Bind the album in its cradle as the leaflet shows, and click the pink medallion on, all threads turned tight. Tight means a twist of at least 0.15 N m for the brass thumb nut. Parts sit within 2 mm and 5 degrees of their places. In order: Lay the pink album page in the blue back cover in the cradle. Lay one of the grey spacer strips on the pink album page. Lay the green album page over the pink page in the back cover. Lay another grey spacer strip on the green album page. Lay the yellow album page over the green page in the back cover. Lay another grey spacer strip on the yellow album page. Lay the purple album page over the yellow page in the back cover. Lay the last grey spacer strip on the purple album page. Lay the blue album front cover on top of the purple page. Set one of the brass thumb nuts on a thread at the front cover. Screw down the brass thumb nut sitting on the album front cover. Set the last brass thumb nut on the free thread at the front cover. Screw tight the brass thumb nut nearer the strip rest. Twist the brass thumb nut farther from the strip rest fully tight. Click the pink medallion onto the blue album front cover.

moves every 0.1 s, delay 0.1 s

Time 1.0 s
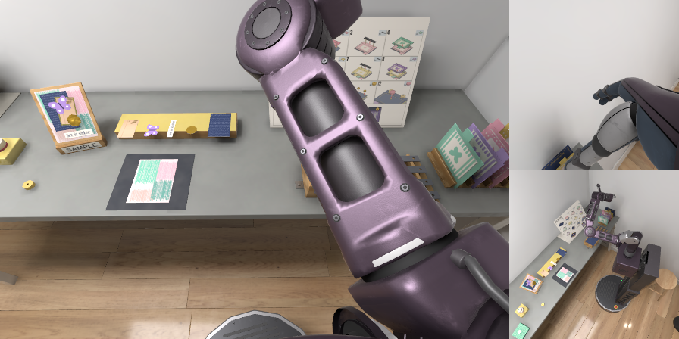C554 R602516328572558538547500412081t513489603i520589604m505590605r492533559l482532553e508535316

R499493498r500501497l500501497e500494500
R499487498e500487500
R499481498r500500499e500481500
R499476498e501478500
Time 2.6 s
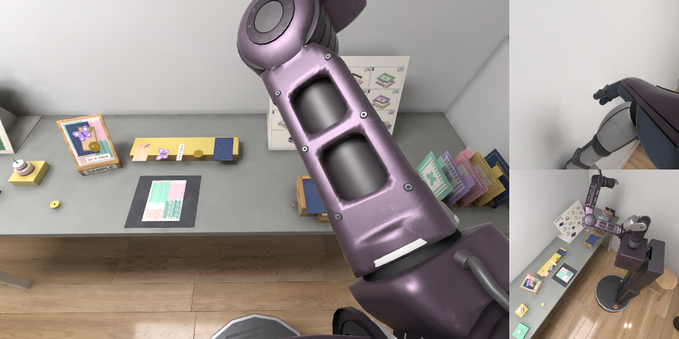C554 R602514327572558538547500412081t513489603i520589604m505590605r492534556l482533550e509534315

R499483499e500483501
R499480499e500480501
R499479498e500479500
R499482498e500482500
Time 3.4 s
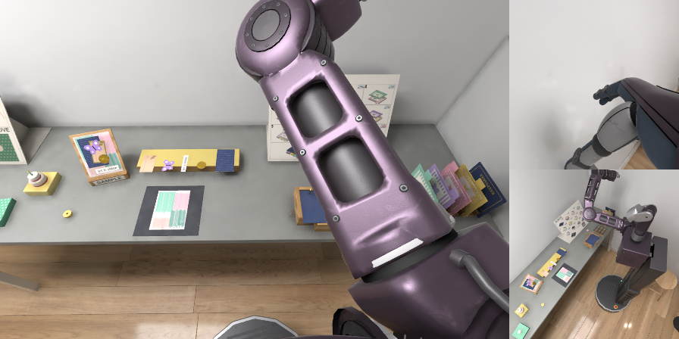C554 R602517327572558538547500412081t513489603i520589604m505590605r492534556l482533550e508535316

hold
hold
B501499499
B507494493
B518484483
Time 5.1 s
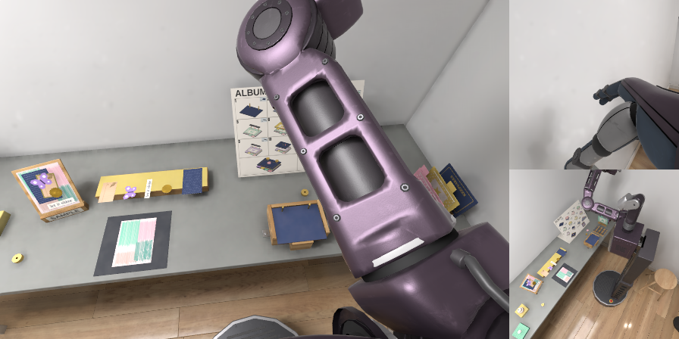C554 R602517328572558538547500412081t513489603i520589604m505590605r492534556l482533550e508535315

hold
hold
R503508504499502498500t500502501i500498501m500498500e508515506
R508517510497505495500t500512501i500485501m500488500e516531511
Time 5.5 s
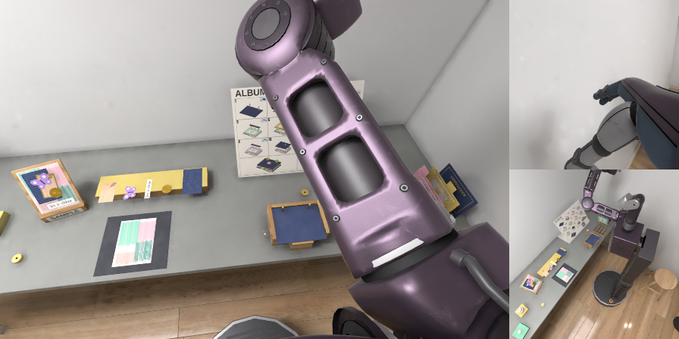C554 R602516327572558538547500412081t513489603i520589604m505590605r492534556l482533550e509535316

R513527519494509489500i500486501
R517535526492513484500t500513500i500489500m500488500e540568512
R520540529491515482500t500511500i500491499m500488500e543564507
R523542530490516481500t500513500i500489500m500488500e537542502
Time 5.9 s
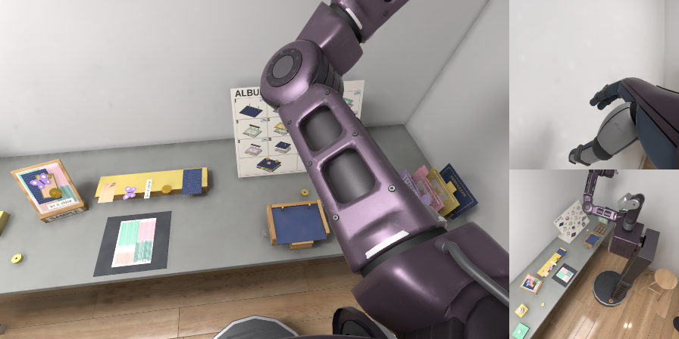C554 R607526334583550524535487407062t513501604i520575606m505578605r492534555l482533550e518554320

R521540528490514482500t500514500i500489500m500488500e529522500
R518537523491512483500t500512500i500488500m500488500e526505503
R513528516494507488500t500510500i500489500m500488500e516496502
R509520511496502492500t500508500i500495500m500495500e509493502
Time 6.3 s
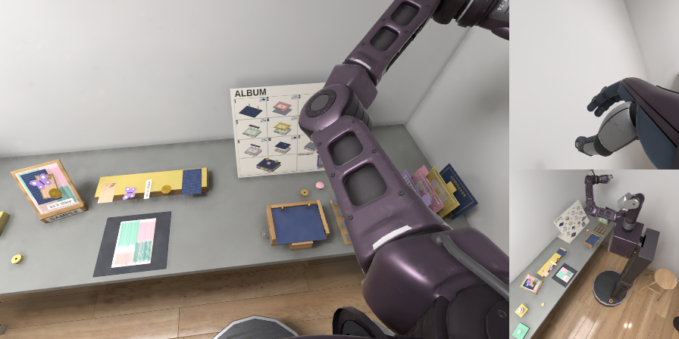C554 R617543345596528499509467406034t513516605i520562605m505563605r492534555l482533550e531566321

R507516505497501494500t500503500i500496500m500495500e506491502
R507516503497501494500t500499500i500499500m500499500e504477504
R509525508496497492500t501507498i500494499m500494498r500500499l500500499e506487501
R512540513494490490500t500501500i500499500m500499500r499500500l501500500e512518498
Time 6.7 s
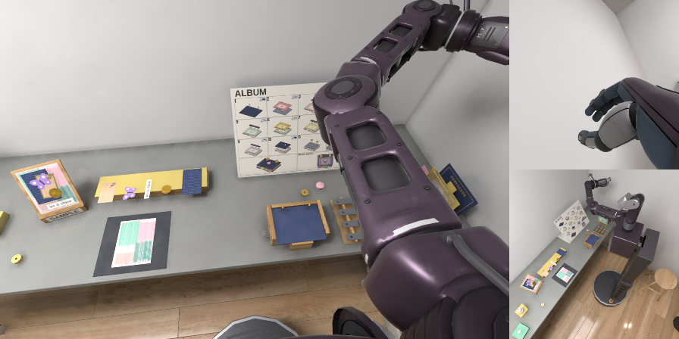C554 R621551349598517494501461408021t513522605i520555605m505556606r492534555l482533550e534561322

R515550509493485489500t501510497i499495498m500495498r500500499l500500499e506544491
R515552503493479490500t499498501i500502500m500502501r500500501l500500501e493550487
R512547497494475493500
R508543493495473496500
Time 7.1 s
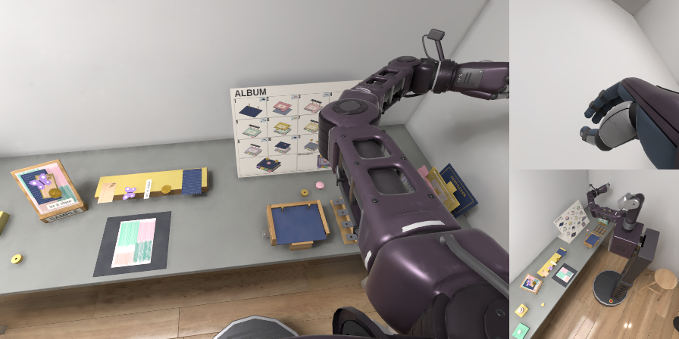C554 R627569353599503513513452413011t513528603i519551604m505552604r492534555l482533549e535574319

R506538490495472498500m500501500
R505535490495472500500
R505533490494472501500
R505533490494472502500
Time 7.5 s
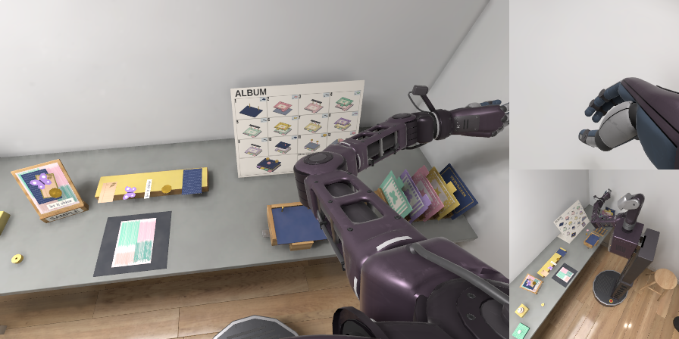C554 R630586352586502550543445428018t512524605i520554605m505555605r492534556l482533550e529594308

R505534491493473504500
R505534492492473505500
R504535494490474507500
R502536496488476509500
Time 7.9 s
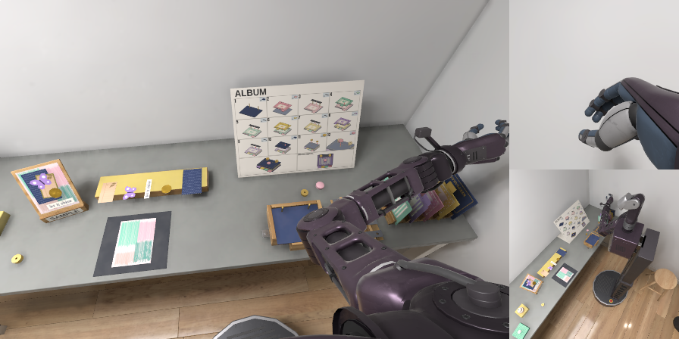C554 R632601350560512579569442456018t512524605i520554605m505555605r492534556l482533550e534613290

R500536499486479512500
R499535502484482514500
R498532506482487517500
R496528509480493518500
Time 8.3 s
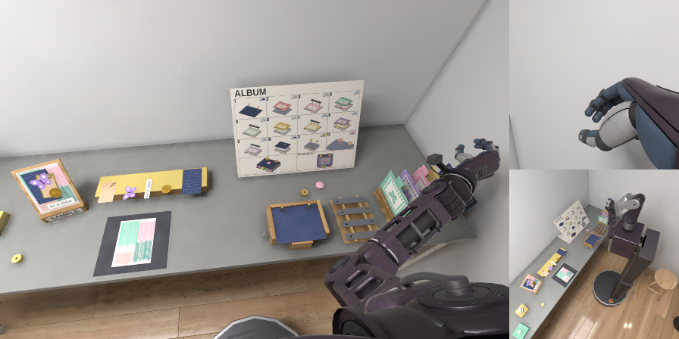C554 R631619351527539588588452495018t512524605i520554605m505555605r492534556l482533550e548622272

R494526511478497518500
R493525512477499517500
R494524512477500517500
R494525512477501517500
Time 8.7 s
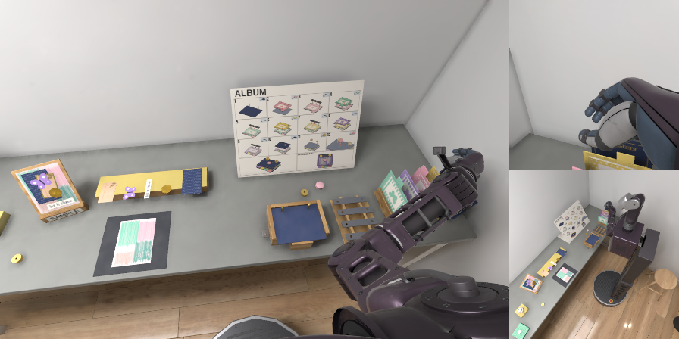C554 R629631354509569572597477509018t512524605i520554605m505555605r492534556l482533550e547616285

R495524509481501514500
R496521505488500509500
R498514502495500504500
hold
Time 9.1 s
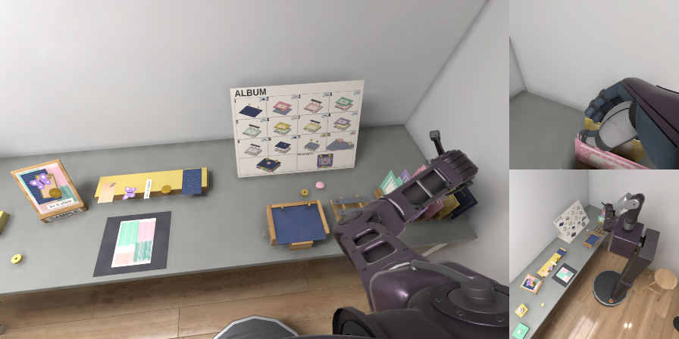C554 R627640357496583556599497511018t512524605i520554605m505555605r492534556l482533550e549611291

hold
R499498499500500500500
hold
R499501499
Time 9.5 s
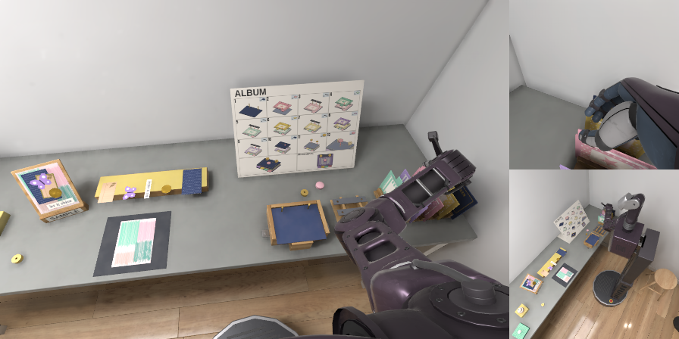C554 R627642357496584554599498511018t512524605i520554605m505555605r492534556l482533550e550610292

R499507499
R499513499500500499500
R499515499
R499513499t500506500i500496500m500495500
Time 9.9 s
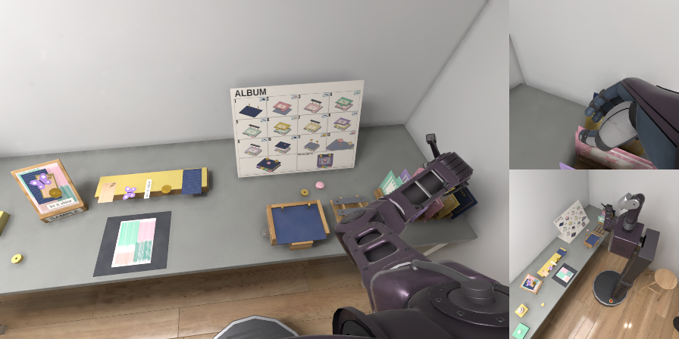C554 R627645357496584554599498511018t512524605i520554605m505555605r492534556l482533550e550611291

R499508499
R499504499t500506500i500496500
Rt500506500i500496500m500495500
Rt500505500i500496500m500495500
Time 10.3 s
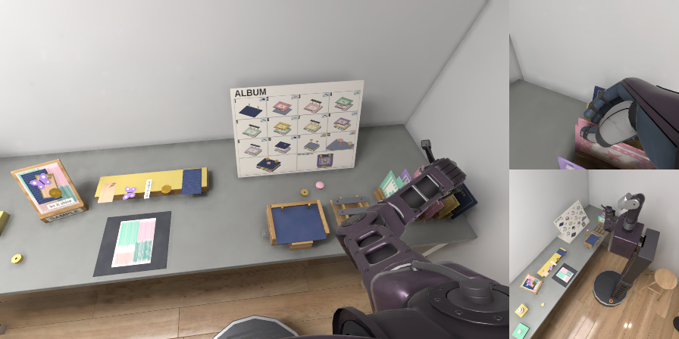C554 R627649357496584554599497511009t512529605i520551605m505550605r492534556l482533550e551612290

Rt500505500i500496500m500495500
Rt500505500i500495500m500495500
Ri500495500m500500499
Rt500503499m500499499
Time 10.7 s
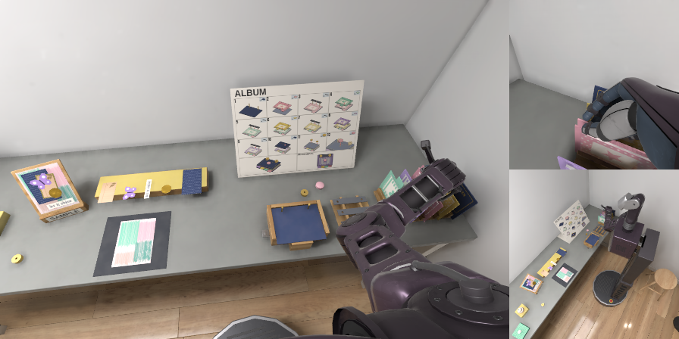C554 R627649357496584554599497511000t512534605i520546605m505546606r492534556l482533550e551612290

Rt502520491i498493496m499491495r500500498l501500499
Rt505534480i496486492m499483491l501500498
R499499500t507541471i495481488m498480487r500500497
Rt507539472l501500498
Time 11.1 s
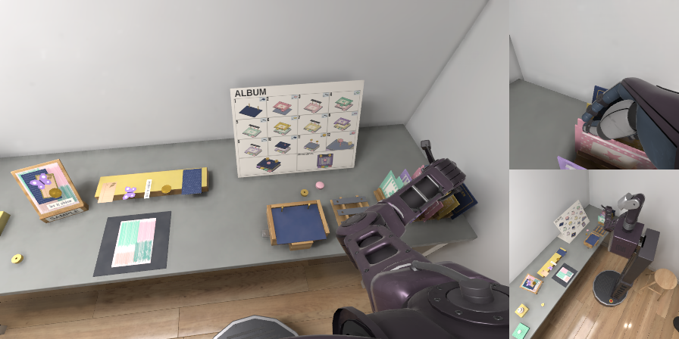C554 R627649357496584554599497511000t512537604i519545605m504545605r492534554l482533549e551612290

R499498499t507538473m499480487r500500498l501500498
R498498499r500500498
Ri496484492r500500498l500500498
Rt506532480i497488494m499483490r500500498l500500498
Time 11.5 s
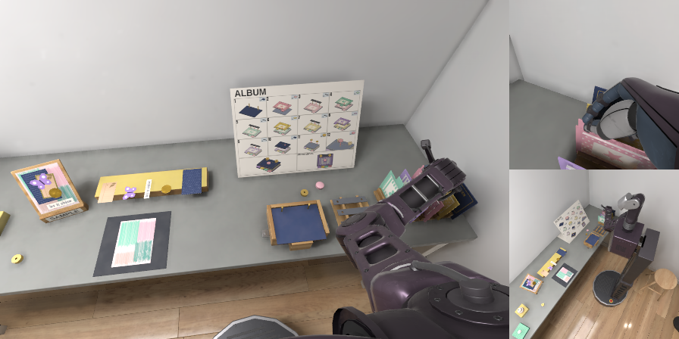C554 R627649357496584554599497511000t512537604i519543604m505545605r492533552l483533547e550612290

Rt505529484i498490496m499485492r500500498
Rm499485491r500500498l500500498
R499494499i495491496m499484491r500500498
R498487499
